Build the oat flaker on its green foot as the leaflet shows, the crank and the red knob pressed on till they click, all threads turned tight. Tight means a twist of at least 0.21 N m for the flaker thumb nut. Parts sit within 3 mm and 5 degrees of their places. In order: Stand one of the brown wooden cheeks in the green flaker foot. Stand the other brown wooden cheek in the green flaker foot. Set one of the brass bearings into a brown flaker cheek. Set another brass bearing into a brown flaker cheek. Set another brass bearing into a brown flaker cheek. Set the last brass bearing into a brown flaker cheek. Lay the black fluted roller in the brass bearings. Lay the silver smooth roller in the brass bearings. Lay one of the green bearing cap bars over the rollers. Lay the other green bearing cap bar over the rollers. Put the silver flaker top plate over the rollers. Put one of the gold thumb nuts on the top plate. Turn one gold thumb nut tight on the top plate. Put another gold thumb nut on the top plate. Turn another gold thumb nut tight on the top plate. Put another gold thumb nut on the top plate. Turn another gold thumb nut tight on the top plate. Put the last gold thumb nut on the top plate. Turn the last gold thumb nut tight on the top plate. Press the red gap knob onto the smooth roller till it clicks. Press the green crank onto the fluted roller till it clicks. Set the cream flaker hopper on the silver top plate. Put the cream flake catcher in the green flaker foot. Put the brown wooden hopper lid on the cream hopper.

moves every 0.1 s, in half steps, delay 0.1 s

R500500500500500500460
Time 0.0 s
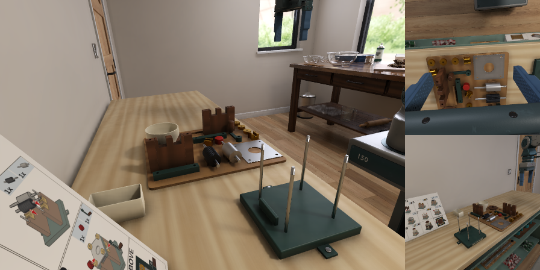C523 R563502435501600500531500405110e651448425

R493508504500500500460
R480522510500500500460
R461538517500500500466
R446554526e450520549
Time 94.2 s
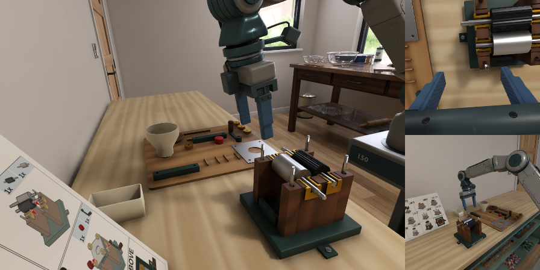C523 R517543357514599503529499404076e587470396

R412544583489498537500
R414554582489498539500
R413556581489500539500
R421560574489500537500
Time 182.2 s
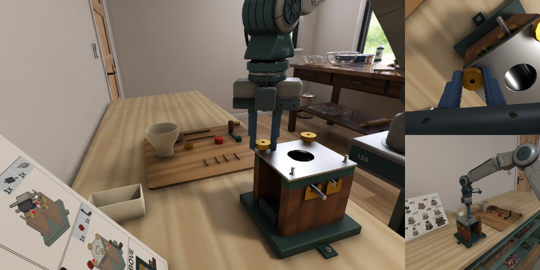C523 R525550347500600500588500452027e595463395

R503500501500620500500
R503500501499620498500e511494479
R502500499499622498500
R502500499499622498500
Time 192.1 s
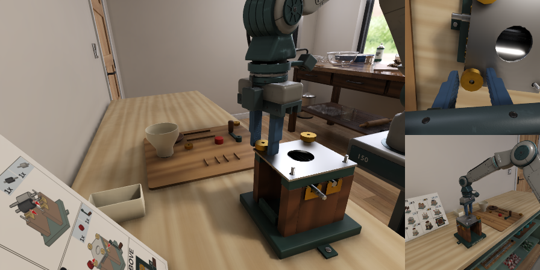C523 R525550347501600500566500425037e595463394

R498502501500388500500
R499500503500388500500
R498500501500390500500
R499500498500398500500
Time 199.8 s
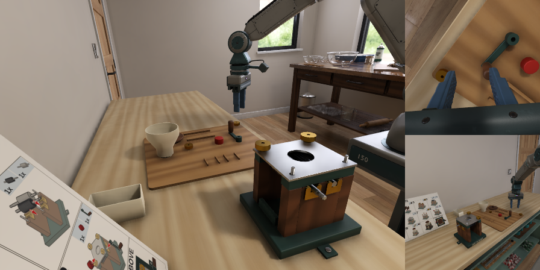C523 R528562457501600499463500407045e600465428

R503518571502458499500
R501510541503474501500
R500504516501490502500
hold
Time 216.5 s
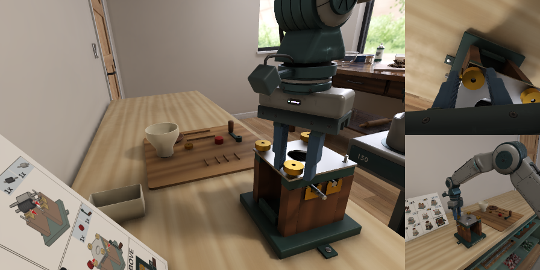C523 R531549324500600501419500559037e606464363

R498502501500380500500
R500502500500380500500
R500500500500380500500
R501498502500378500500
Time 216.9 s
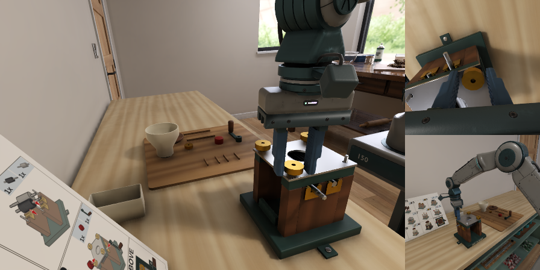C523 R532549325500600501403500476037e604463368

R501498502500378500500
R501500502500380500500
R501500502500380500500
R500500500502380499500
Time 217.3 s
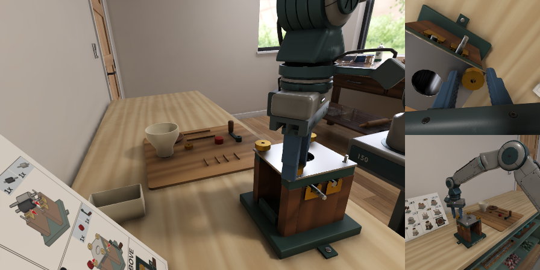C523 R532549325500600501447501415037e602463371

R500500500502380499500
R500500500500380500500e482504527
R501500502500380500500
R499500503500380500500
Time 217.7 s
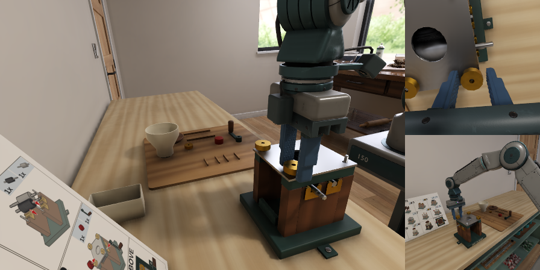C523 R532549325500600501531501405037e599464376

R500502500500380500500
R500500500500378500500
R499500503500378500500
R498500501500380500500
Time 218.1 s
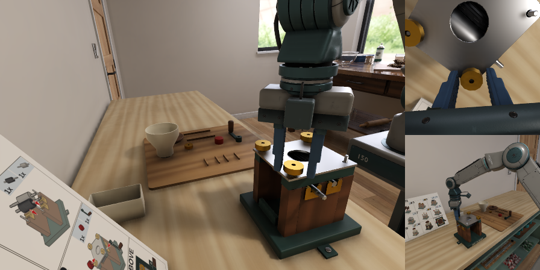C523 R532549325500600500596500473037e595465382

R500500500502380499500
R500500500500380500500
R500500500500380500500
R498500501500382500500e475516529
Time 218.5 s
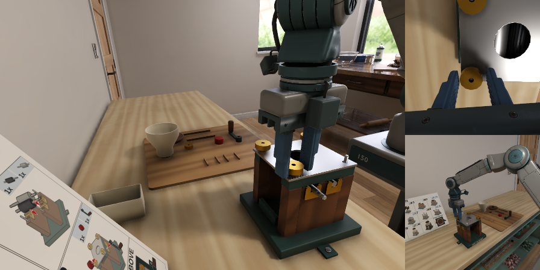C523 R532549325501600500582499557037e591467387

R499500498500390500500
R500500500500406500500
R500500500500444500500
R500500500500480500500
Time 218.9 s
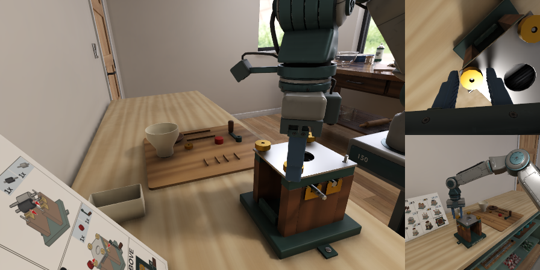C523 R531549325501600501523499597037e587470391

hold
R500500500500500500500
hold
R500500500500506500463
R500500500500538500500
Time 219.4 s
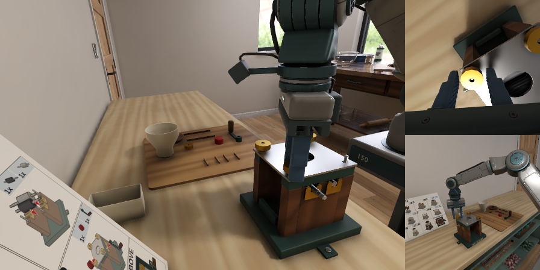C523 R531550325501600501519499598037e587470391

R500500500500574500500
R501500502500602500500
R501500502500614500500
R503500501500620500500
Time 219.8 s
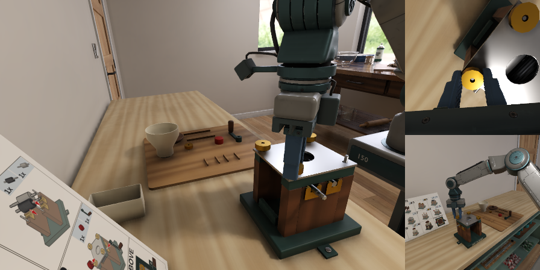C523 R531550325501600500569499572027e591467387

R503500501500620500500
R503500501500620500500
R503500501500620500500
R503500501500620500500
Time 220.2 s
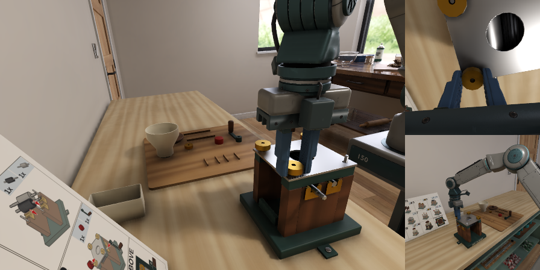C523 R531550325501600501600499493027e595465381

R503500501500620500500
R503500501500622500500
R503500501500622500500
R503500501500620500500
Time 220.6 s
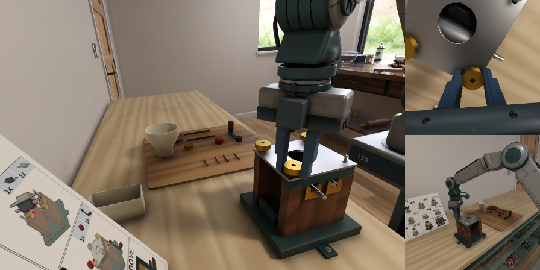C523 R531550325501600501559500419027e598464376

R503500501500620500500e511496484
R503500501500620500500
R502500499500620500500
R502500499500622500500
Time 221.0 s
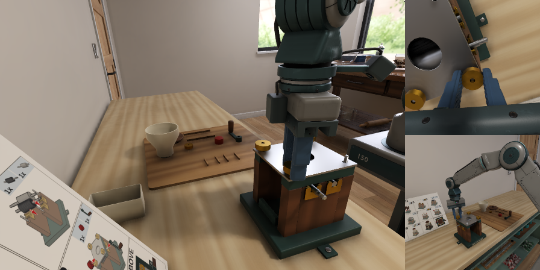C523 R531549325501600501476501403027e601463372

R502500499500622500500
R502500499500620500500
R502498499500620500500
R502498499500620500500
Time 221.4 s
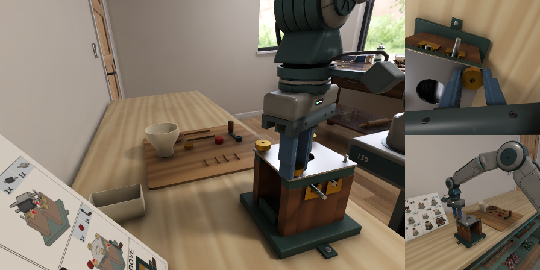C523 R531549325501600501410501457027e603463367

R502498499500620500500
R500498500500620500500
R500498500500620500500
R500498500500610500500
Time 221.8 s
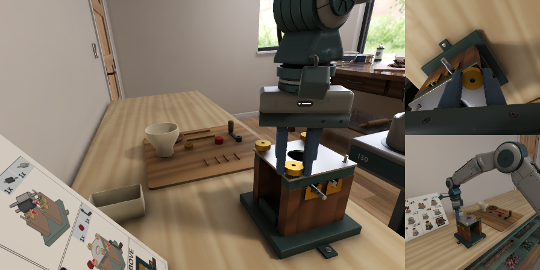C523 R531549325501600500409500541027e606464363

R500498500500594500500
R500498500500556500500
R500498500500522500500
hold
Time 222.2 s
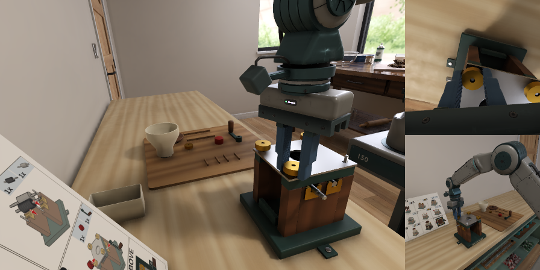C523 R531549325500600500444500583027e608464360

hold
R502498499500464500510
R502498499500426500500
R501498502500402500500
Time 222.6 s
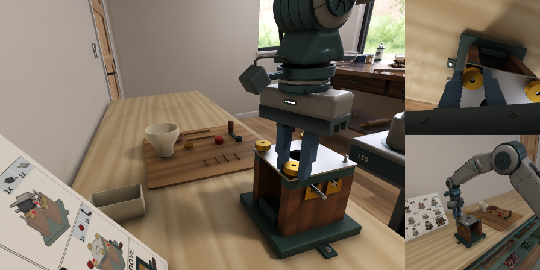C523 R531549324501600500431500573037e607464361

R499500503500394500500
R500502500500390500500
R502502499500388500500e486498527
R502500499500388500500
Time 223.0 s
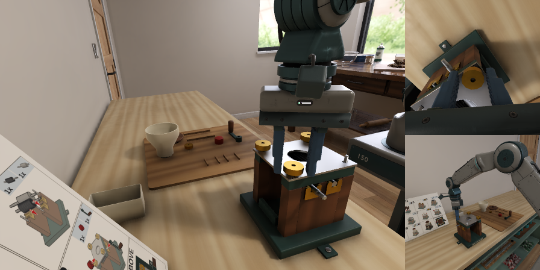C523 R531549324501600501400501504037e604463366

R501498502500388500500
R501500502500388500500
R501500502500388500500
R501500502500388500500
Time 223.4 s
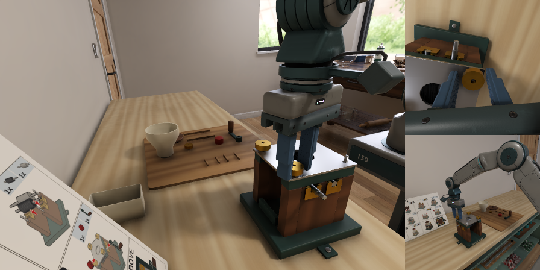C523 R532549325500600501428501430037e602463371

R500500500500388500500
R500500500500388500500
R501500502500388500500
R501500502502388499500
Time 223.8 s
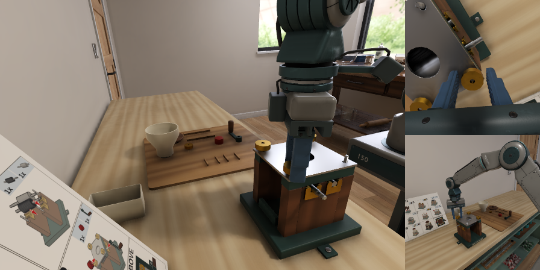C523 R532549325500600500502500400037e600463375

R501500502502388499500
R498500501500388500500
R498500501500388500500
R500500500500388500500e482508527
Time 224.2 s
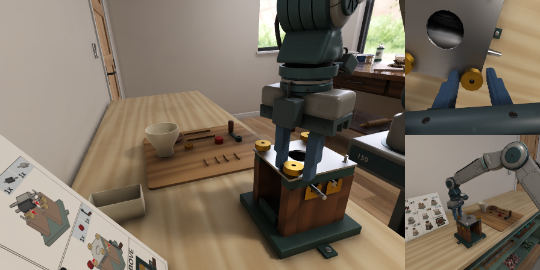C523 R532549325501600501574500433037e597464379

R500500500500388500500
R499500503500388500500
R500500500500390500500
R499500498500398500500
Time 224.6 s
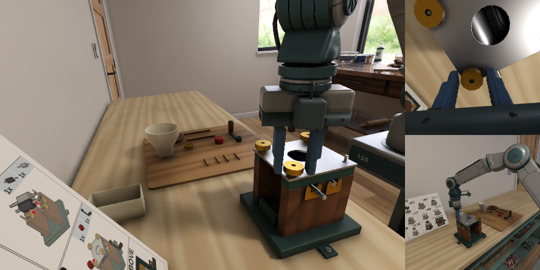C523 R532550325500600501600499507037e593466384

R498500501500412500500
R500500500500446500500
hold
hold
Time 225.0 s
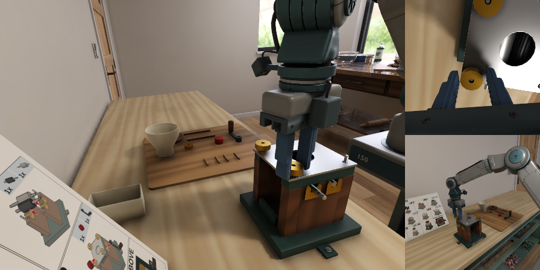C523 R531550325501600501583499556037e591467386

hold
R501500502500536500463
R501500502500572500500
R500500500500596500500
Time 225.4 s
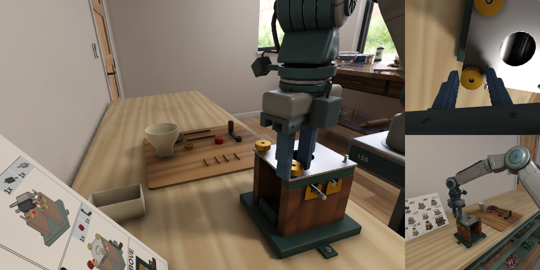C523 R531550325500600500591500541028e592466385

R503500501500608500500
R503500501500612500500
R503500501499612498500
R503500501499612498500
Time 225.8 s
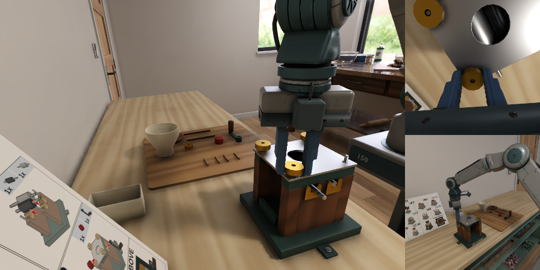C523 R531550325500600501594500466028e596465380

R502500499500614500500
R502500499500614500500
R502500499500612500500
R502500499500612500500
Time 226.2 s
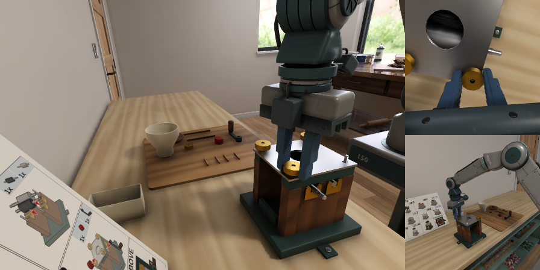C523 R532550325500600501539500408028e599464375

R502500499500612500500
R500500500500612500500e508498486
R500500500500612500500
R500500500500612500500
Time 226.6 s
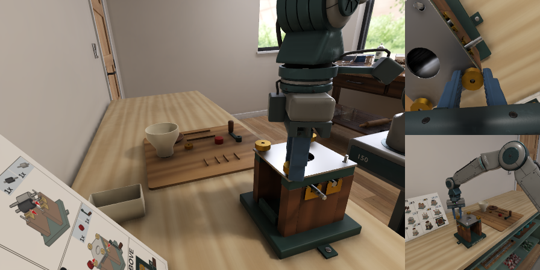C523 R532550325500600501460501408028e601463372

R500500500500614500500
R500500500500614500500
R501500502500612500500
R501500502500612500500
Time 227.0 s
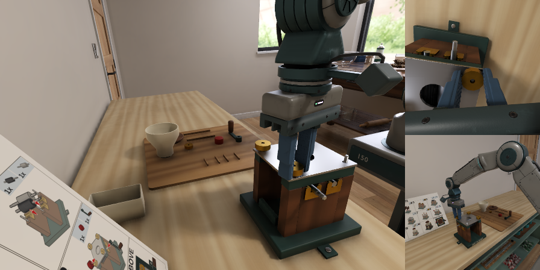C523 R531550325501600501406501466028e604463367

R501500502500612500500
R501500502500612500500
R501500502500610500500
R502498503500602500500
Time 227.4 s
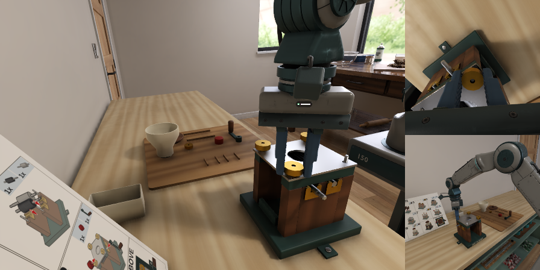C523 R531549324500600500411500545028e606464363

R502498503500588500500
R501498502500554500500
hold
hold
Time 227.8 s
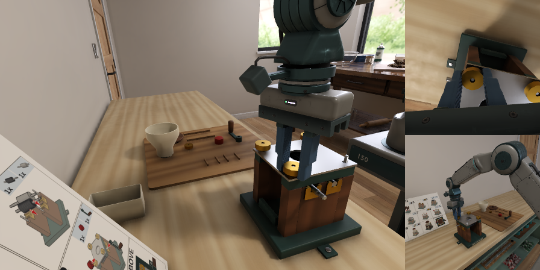C523 R531549325500600500445500583027e608464360

R501498502500500500500
R501498502500494500510
R501498502500464500500
R500500500500432500500
